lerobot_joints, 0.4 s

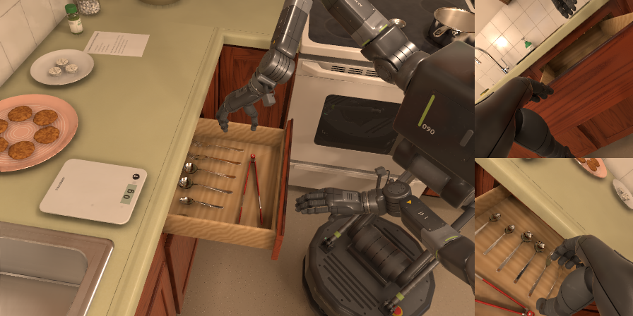R joints -19 123 11 119 76 -59 93, 437 -400 223, -8 7 -99, 76 -64 -11, 65, tips 15 7 124, 21 87 125, 4 87 125, -12 87 122, -27 89 109. L joints 84 15 -120 121 -11 -64 103, 369 -113 90, 34 -34 -87, -62 61 -49, 96, tips 15 12 123, 21 -106 124, 4 -106 125, -13 -107 122, -28 -104 102. Torso joints 242. Camera 957 234 998, -43 -52 -74, -80 59 5
{"right_j1.pos": -19.0, "right_j2.pos": 123.5, "right_j3.pos": 11.4, "right_j4.pos": 119.1, "right_j5.pos": 75.6, "right_j6.pos": -58.6, "right_j7.pos": 92.6, "right_grip.pos": 67, "right_thumb_x.pos": 14.9, "right_thumb_y.pos": 7.2, "right_thumb_z.pos": 124.3, "right_index_x.pos": 21.4, "right_index_y.pos": 86.6, "right_index_z.pos": 124.8, "right_middle_x.pos": 3.8, "right_middle_y.pos": 86.8, "right_middle_z.pos": 125.1, "right_ring_x.pos": -12.2, "right_ring_y.pos": 86.7, "right_ring_z.pos": 121.6, "right_little_x.pos": -27.3, "right_little_y.pos": 89.1, "right_little_z.pos": 108.8, "left_j1.pos": 83.6, "left_j2.pos": 14.9, "left_j3.pos": -120.3, "left_j4.pos": 121.2, "left_j5.pos": -11.3, "left_j6.pos": -64.1, "left_j7.pos": 103.4, "left_grip.pos": 100, "left_thumb_x.pos": 15.1, "left_thumb_y.pos": 12.0, "left_thumb_z.pos": 123.1, "left_index_x.pos": 21.1, "left_index_y.pos": -105.7, "left_index_z.pos": 124.2, "left_middle_x.pos": 4.0, "left_middle_y.pos": -106.2, "left_middle_z.pos": 125.3, "left_ring_x.pos": -12.5, "left_ring_y.pos": -106.9, "left_ring_z.pos": 121.5, "left_little_x.pos": -28.1, "left_little_y.pos": -104.4, "left_little_z.pos": 102.2, "t1.pos": 242.2}

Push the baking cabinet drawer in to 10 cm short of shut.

{"right_j1.pos": -7.1, "right_j2.pos": 120.4, "right_j3.pos": 5.5, "right_j4.pos": 114.2, "right_j5.pos": 82.7, "right_j6.pos": -61.5, "right_j7.pos": 78.2, "right_grip.pos": 67, "right_thumb_x.pos": 15.1, "right_thumb_y.pos": 6.4, "right_thumb_z.pos": 123.7, "right_index_x.pos": 21.4, "right_index_y.pos": 86.8, "right_index_z.pos": 124.9, "right_middle_x.pos": 3.7, "right_middle_y.pos": 86.7, "right_middle_z.pos": 125.0, "right_ring_x.pos": -13.0, "right_ring_y.pos": 87.0, "right_ring_z.pos": 121.8, "right_little_x.pos": -27.3, "right_little_y.pos": 89.1, "right_little_z.pos": 108.8, "left_j1.pos": 79.6, "left_j2.pos": 14.0, "left_j3.pos": -122.0, "left_j4.pos": 116.5, "left_j5.pos": -16.4, "left_j6.pos": -62.2, "left_j7.pos": 104.9, "left_grip.pos": 100, "left_thumb_x.pos": 15.1, "left_thumb_y.pos": 12.0, "left_thumb_z.pos": 123.1, "left_index_x.pos": 21.1, "left_index_y.pos": -105.7, "left_index_z.pos": 124.2, "left_middle_x.pos": 4.0, "left_middle_y.pos": -106.2, "left_middle_z.pos": 125.3, "left_ring_x.pos": -12.5, "left_ring_y.pos": -106.9, "left_ring_z.pos": 121.5, "left_little_x.pos": -28.1, "left_little_y.pos": -104.4, "left_little_z.pos": 102.2, "t1.pos": 243.7}
